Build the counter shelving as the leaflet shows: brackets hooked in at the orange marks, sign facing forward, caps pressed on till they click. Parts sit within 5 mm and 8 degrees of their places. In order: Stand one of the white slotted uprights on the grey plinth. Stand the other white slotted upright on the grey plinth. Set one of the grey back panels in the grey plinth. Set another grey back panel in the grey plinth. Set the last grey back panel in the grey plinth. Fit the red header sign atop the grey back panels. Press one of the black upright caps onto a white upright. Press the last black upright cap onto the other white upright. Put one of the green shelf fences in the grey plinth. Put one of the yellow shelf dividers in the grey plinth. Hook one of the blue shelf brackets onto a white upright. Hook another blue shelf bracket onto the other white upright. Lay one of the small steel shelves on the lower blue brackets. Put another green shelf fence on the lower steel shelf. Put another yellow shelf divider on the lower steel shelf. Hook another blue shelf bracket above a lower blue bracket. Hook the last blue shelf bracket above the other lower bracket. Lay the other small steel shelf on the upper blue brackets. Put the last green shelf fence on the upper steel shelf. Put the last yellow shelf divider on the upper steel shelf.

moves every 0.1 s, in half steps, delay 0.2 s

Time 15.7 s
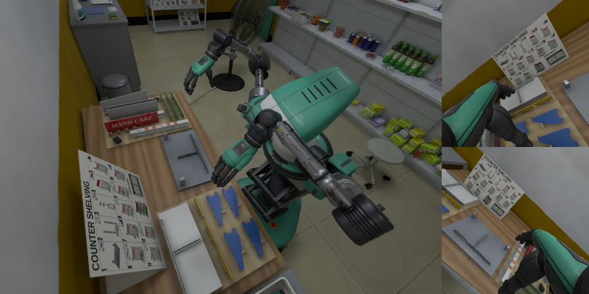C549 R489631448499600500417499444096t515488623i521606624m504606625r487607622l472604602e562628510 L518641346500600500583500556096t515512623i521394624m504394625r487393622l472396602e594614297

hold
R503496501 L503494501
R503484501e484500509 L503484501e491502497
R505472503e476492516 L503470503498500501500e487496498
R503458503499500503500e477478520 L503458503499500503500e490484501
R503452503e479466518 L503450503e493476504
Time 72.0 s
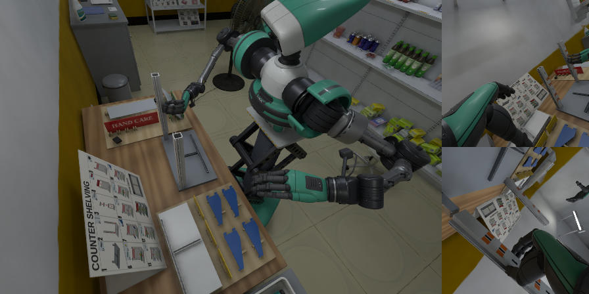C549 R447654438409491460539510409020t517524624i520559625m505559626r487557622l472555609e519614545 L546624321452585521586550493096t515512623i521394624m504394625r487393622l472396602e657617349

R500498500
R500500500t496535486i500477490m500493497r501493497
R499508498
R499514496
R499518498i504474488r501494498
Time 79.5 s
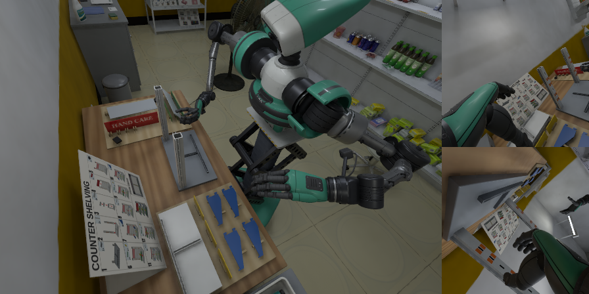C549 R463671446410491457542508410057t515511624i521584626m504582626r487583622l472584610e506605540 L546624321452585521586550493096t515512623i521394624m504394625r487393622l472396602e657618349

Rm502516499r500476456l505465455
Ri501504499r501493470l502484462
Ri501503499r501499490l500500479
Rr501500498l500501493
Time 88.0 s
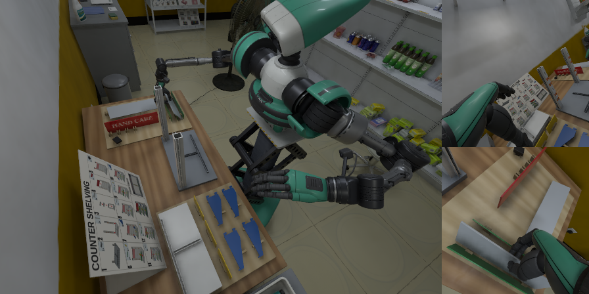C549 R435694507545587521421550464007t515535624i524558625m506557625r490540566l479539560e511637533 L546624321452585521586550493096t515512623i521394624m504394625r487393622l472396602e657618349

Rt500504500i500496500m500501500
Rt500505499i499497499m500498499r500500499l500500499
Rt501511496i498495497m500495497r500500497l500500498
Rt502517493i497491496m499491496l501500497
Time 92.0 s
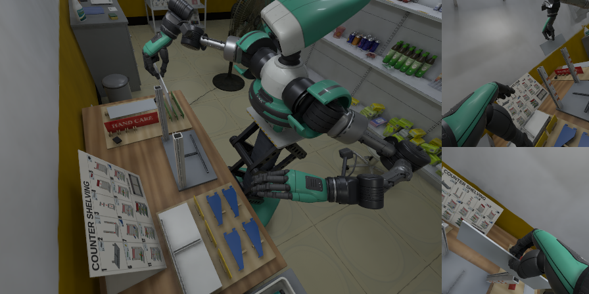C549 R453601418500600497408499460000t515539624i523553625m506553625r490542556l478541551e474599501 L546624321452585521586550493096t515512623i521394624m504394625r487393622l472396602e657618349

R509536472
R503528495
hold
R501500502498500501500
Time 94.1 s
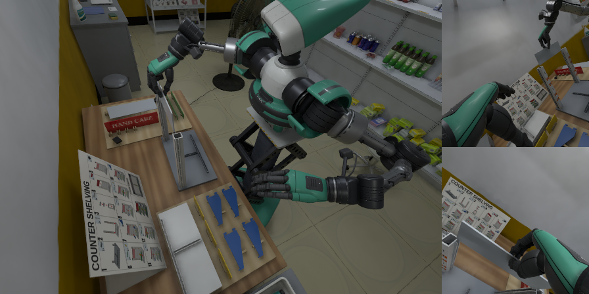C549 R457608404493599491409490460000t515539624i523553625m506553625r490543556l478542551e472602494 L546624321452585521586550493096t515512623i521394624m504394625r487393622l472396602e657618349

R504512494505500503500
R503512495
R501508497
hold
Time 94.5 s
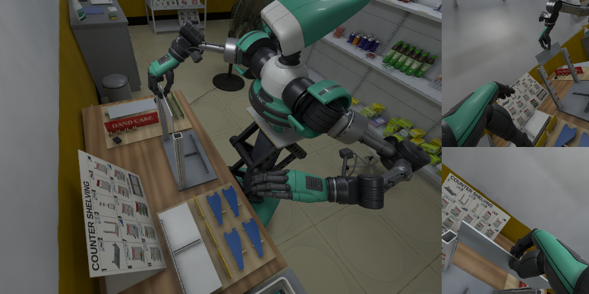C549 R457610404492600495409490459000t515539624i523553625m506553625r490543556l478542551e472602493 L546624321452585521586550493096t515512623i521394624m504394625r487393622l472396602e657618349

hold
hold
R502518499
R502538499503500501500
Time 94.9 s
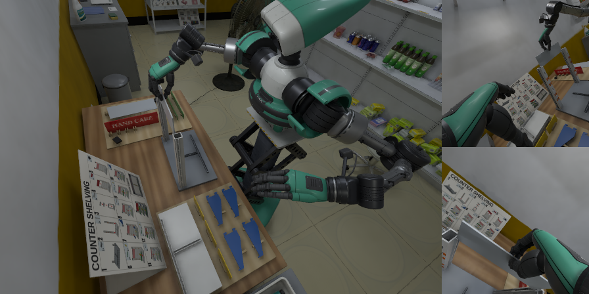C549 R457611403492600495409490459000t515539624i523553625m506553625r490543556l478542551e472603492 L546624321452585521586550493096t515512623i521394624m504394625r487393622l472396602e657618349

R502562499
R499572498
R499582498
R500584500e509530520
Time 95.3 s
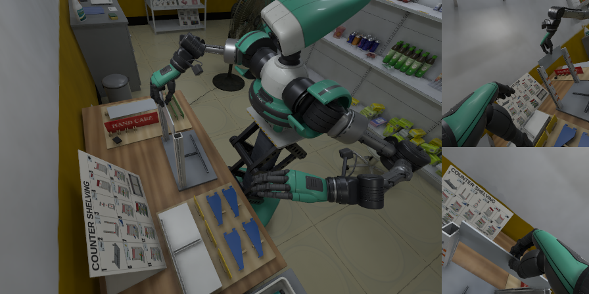C549 R457620403491600496409490459000t515539624i523553625m506553625r490543556l478542551e472606494 L546624321452585521586550493096t515512623i521394624m504394625r487393622l472396602e657618349

R502586499e508530518
R502584499e509530516
R501584497e509532514
R499582498
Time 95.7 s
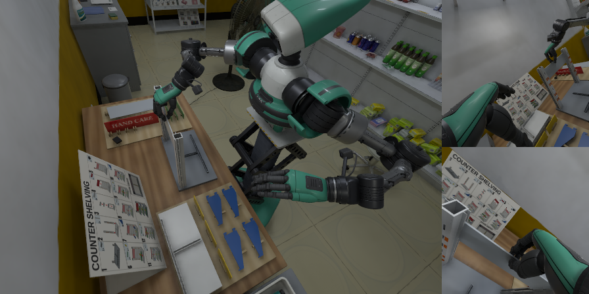C549 R457638403491600496409490459000t515539624i523553625m506553625r490543556l478542551e474613497 L546624321452585521586550493096t515512623i521394624m504394625r487393622l472396602e657618349

R500584500
R499582498
R499584498
R501584497t501517493i499492497
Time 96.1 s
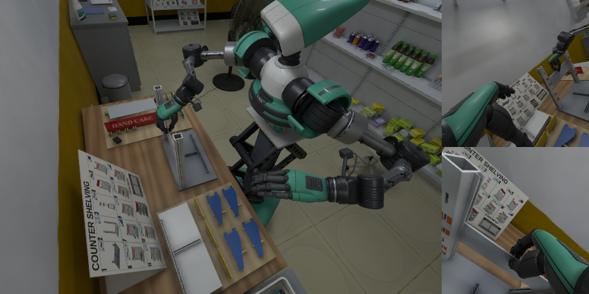C549 R457655402491600496409490459000t515539624i523553625m506552625r490543556l478542551e476619499 L546624321452585521586550493096t515512623i521394624m504394625r487393622l472396602e657618349

R501584497e509526503
R501582497
R501578497
R501570497
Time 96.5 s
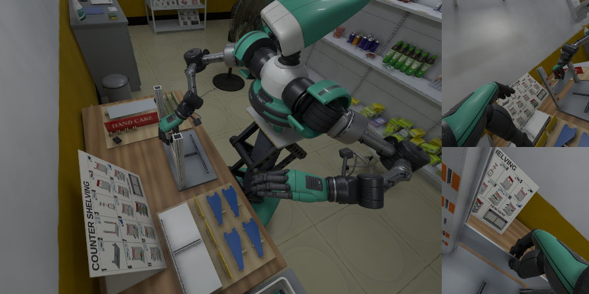C549 R456672402491600496409491459000t515539624i524552625m506552625r490543556l478542551e478626500 L546624321452585521586550493096t515512623i521394624m504394625r487393622l472396602e657618349

R501554497
R501536497
R499524498
R499518498
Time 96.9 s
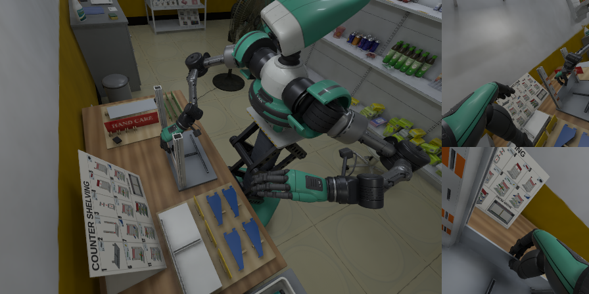C549 R456686402491600496409491459000t515538624i524552625m506552625r490543556l478542551e480631499 L546624321452585521586550493096t515512623i521394624m504394625r487393622l472396602e657618349

hold
Rt504518493
R501502496
hold
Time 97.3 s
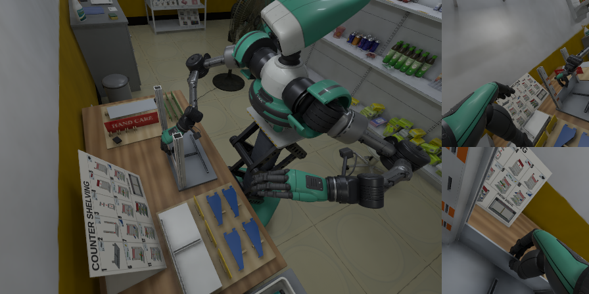C549 R456689402491600496409490460000t514538624i524552625m506552625r490543556l478542551e481633499 L546623321452585521586550493096t515512623i521394624m504394625r487393622l472396602e657618349

Rt503514496i498494498m500495498
Rt501505498i499498499m500498499
Rt500499500i500501500m500501500
Ri500502500
Rt501499500i500502500m500502500
Rt501499500i500503500m500503500
Rt501495500i501507500m500508500r500499501l500499501
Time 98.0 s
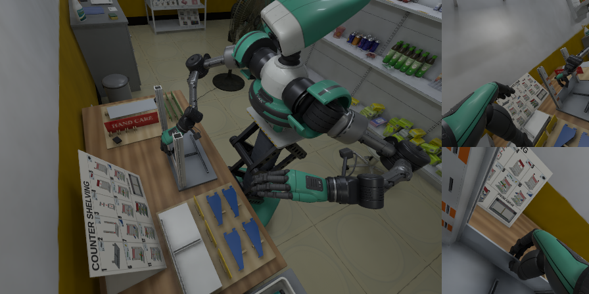C549 R456689401491600496409490459002t513536624i524553625m506553625r490543556l478542551e481633499 L546624321452585521586550493096t515512623i521394624m504394625r487393622l472396602e657618349

Rt501489499i500512500m500512500r500500503l500499504
Rt501492500r500499504l500499503
Rt501497500l501498504
Rr500497504l501498503
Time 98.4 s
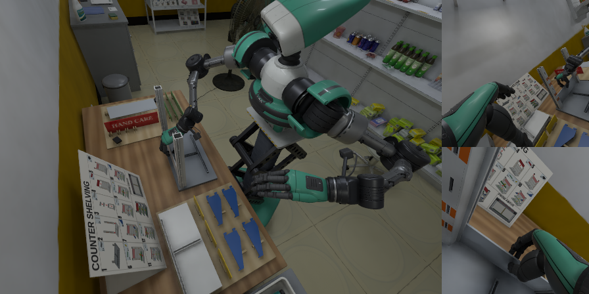C549 R456689401491600496409490459015t514530624i524560625m506561625r490542557l478541553e481633499 L546624321452585521586550493096t515512623i521394624m504394625r487393622l472396602e657618349

Rr500498504l501499503
Rr500498503
Rr500500502l500500502
Rr500500502
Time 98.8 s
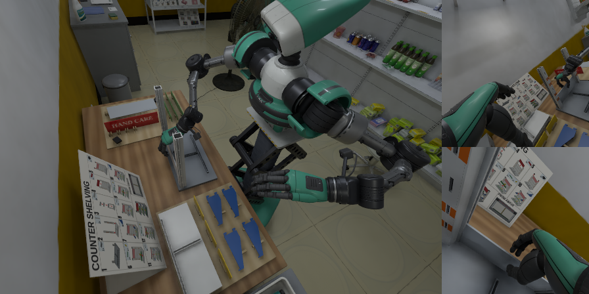C549 R456689401491600496409490459024t515527624i524566625m506566625r490540563l479538557e481633499 L546624321452585521586550493096t515512623i521394624m504394625r487393622l472396602e657618349

hold
hold
R500476500t500502500i500499500r500501501
R500450500t500506499i499497500m500498500r500501499l500501499e491478503
R500420500t500502500i500499500m500500501r500501500l500501500e487466504
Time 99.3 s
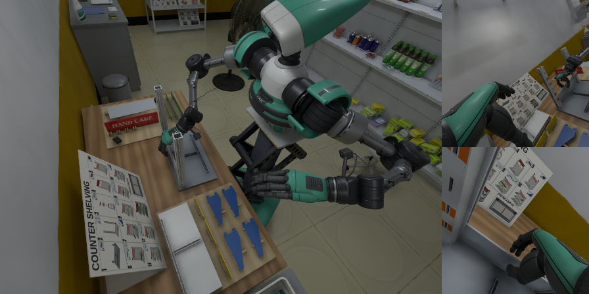C549 R456689401491600496409490459024t515527624i524566625m506566625r490540565l479538559e481633499 L546624321452585521586550493096t515512623i521394624m504394625r487393622l472396602e657618349

R498402501t500505499i499497500m500497500r500500499l500501499e484462503
R494386502499502498500t500497501i500501500m500500501r500500501l500500501e484458501
R487380506501506496500e484456501
R467384522501516491500m500501500e486454503
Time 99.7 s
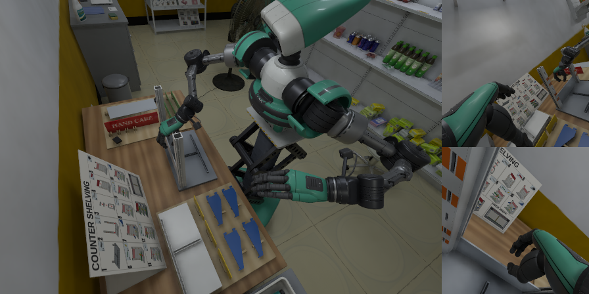C549 R456672401491599496409490459017t515532624i523564625m506564625r490541565l478540559e479627500 L546624321452585521586550493096t515512623i521394624m504394625r487393622l472396602e657618349

R446398539499528485500e492456507
R425430559499540477500
R414460571495548472500
R417486578491552467500
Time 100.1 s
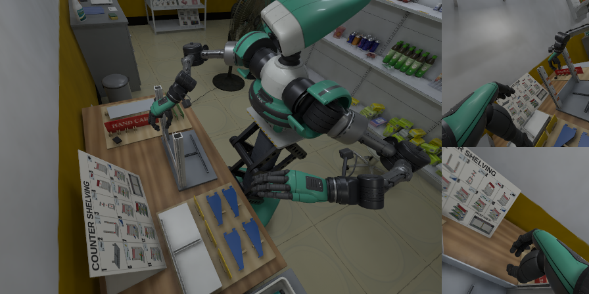C549 R449650407498600496404497472022t515528625i523565625m506565625r490541566l478539560e476618501 L546624321452585521586550493096t515512623i521394624m504394625r487393622l472396602e657618349

R425496578487550466500
R440500573483546468500
R454502564482540470500
R470502548484530476500
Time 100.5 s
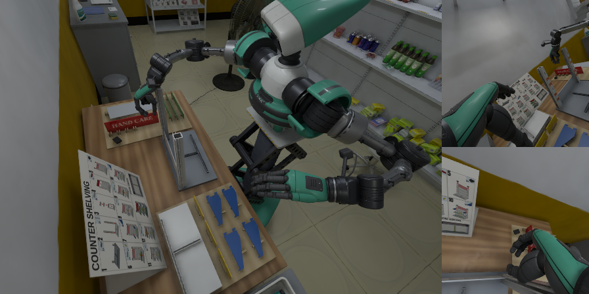C549 R434647422518597485402519506022t515528625i523565625m506565625r490541566l478539560e477616506 L546624321452585521586550493096t515512623i521394624m504394625r487393622l472396602e657618349

R481500532486518484500
R491500516493510492500
hold
R500500500500500500500
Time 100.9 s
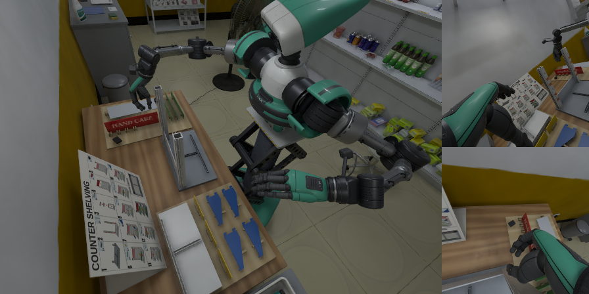C549 R428647431529591470409536520022t515528625i523565625m506565625r490541566l478539560e480616511 L546624321452585521586550493096t515512623i521394624m504394625r487393622l472396602e657618350

hold
hold
hold
B500495500
B500485500
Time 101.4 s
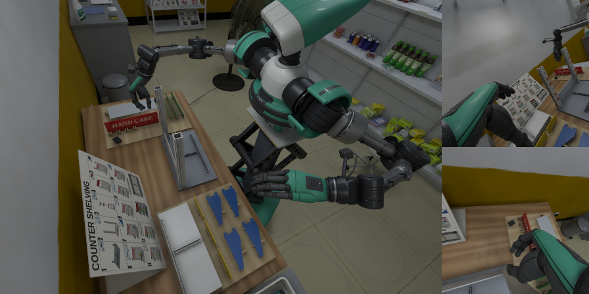C549 R428647431529591470409536521022t515528625i523565625m506565625r490541566l478539560e480616512 L546624321452585521586550493096t515512623i521394624m504394625r487393622l472396602e657618349

B500474501
B501464501
B501455501
B501448501
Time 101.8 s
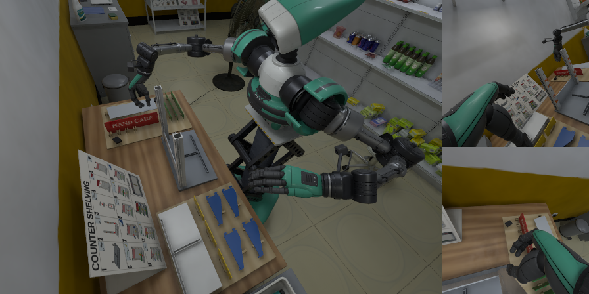C549 R425647436529591470409536521022t515528625i523565625m506565625r490541566l478539560e478616516 L543624327452585521586550494096t515512623i521394624m504394625r487393622l472396602e655618354

B500443501
B501440501
B501439501
B501441501
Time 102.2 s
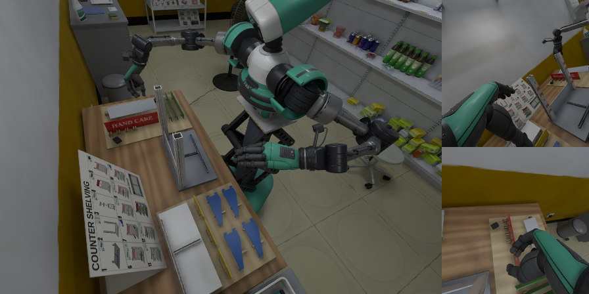C549 R415647456529591470409536521022t515528625i523565625m506565625r490541566l478539560e469616534 L533624346452585521586550494096t515512623i521394624m504394625r487393622l472396602e646618373

B500445501
B500451501
B500458501
B501467501
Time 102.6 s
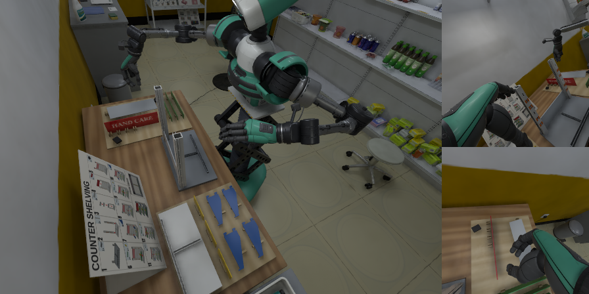C549 R404647477529591470409536520022t515528625i523565625m506565625r490541566l478539560e458616555 L523623368452585520586550494096t515512623i521394624m504394625r487393622l472396602e636618394

B501478500
B500489500
hold
hold
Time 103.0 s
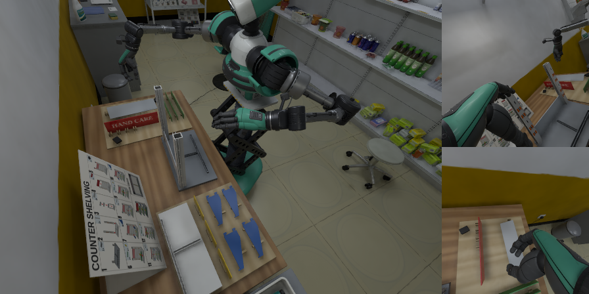C549 R399647488529591470409536520022t515528625i523565625m506565625r490541566l478539560e451616567 L517623379452585520586550494096t515512623i521394624m504394625r487393622l472396602e629618407

hold
hold
hold
hold
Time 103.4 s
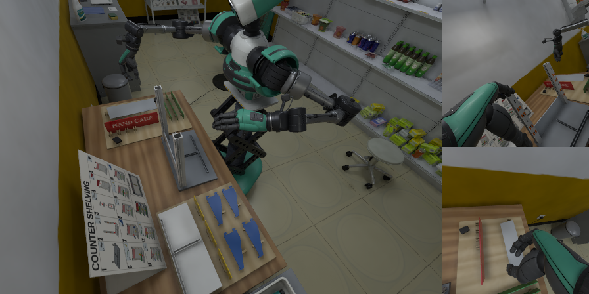C549 R400647487529591470409536520022t515528625i523565625m506565625r490541566l478539560e451616568 L518624378452585521586550494096t515512623i521394624m504394625r487393622l472396602e629618408

hold
hold
hold
hold
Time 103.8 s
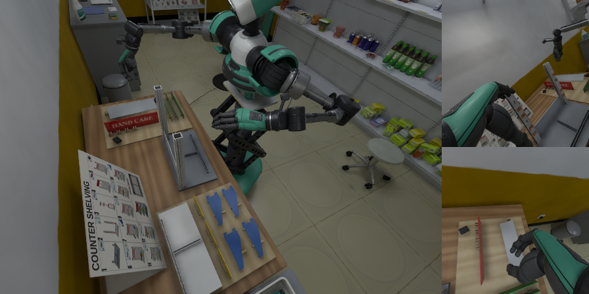C549 R399647487529591470409536520022t515528625i523565625m506565625r490541566l478539560e451616568 L518624378452585521586550494096t515512623i521394624m504394625r487393622l472396602e629618408

R489518512498506494500
R479538526496514489500
R465562541494524483500
R454576551493532479500
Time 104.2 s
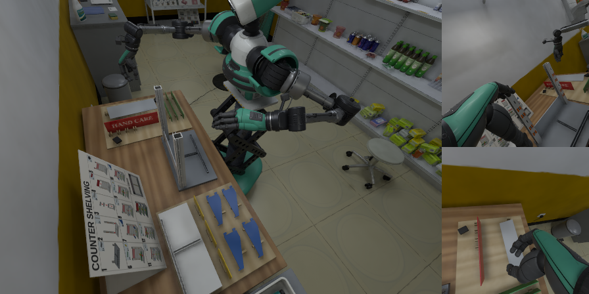C549 R398649488531590469410538522022t515528625i523565625m506565625r490541566l478539560e451616568 L518624378452585521586550494096t515512623i521394624m504394625r487393622l472396602e629618408

R448590559492536475500
R447594562491538473500
R447596562491538473500
R447594562491538473500
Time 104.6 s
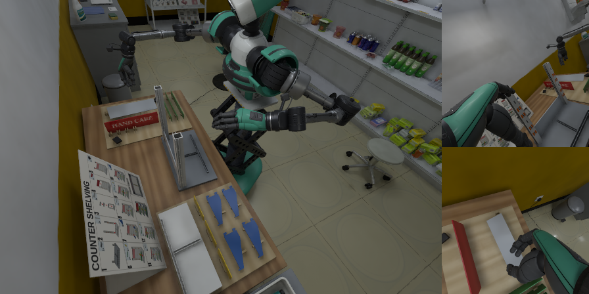C549 R389665498537582456424554538022t515528625i523565625m506565625r490541566l478539560e453620569 L518624378452585521586550494096t515512623i521394624m504394625r487393622l472396602e629618408

R448594564491538473500
R448592559492538475500
R461586540493534479500
R478574516494528483500
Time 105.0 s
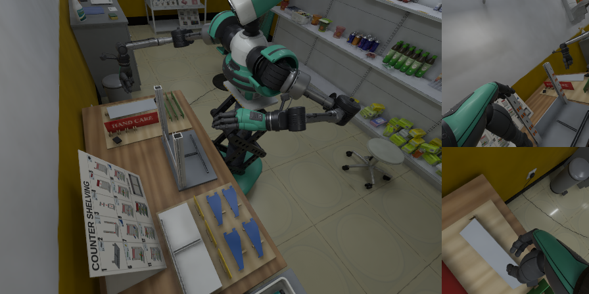C549 R378684511539571441449570550022t515528625i523565625m506565625r490541566l478539560e451625563 L518624378452585521586550494096t515512623i521394624m504394625r487393622l472396602e629618408

R499552490
R513528475501506497500
R512510479
R506502492
